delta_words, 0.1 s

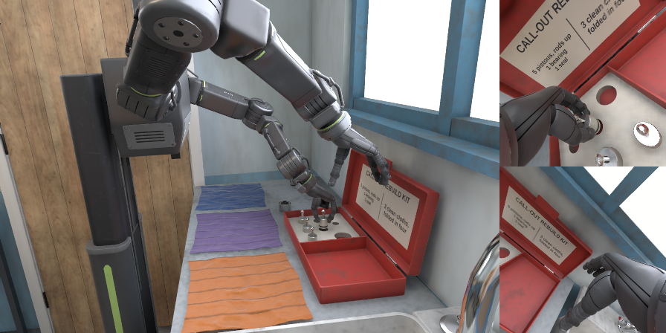R 206 229 641, 0 100 0, 100 0 10, 81, tips 13 -10 103, 18 89 104, 3 90 105, -11 90 102, -24 88 86. L 207 456 934, 0 100 0, -99 0 -10, 20, tips 12 -22 105, 20 -53 105, 5 -55 106, -9 -36 47, -19 -35 43. Base. Camera 514, -1 28 96, 100 5 0

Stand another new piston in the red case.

R right 0 tipaway 0 L right 1 down 3 near 1 tipaway 0 close 15t501487497i499507498m500506498r500500500l500500500
